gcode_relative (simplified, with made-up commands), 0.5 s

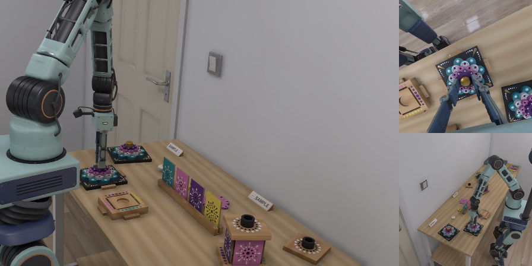R 349 203 73, 0 0 -100, 34 94 0, 36. Base. Camera -448 -1085 723, 66 67 -33, 73 -67 10

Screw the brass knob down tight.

G91 G1 X-0.7 Y0.4 Z-0.7 A-0.2 B0.0 C-38.2 S20.5
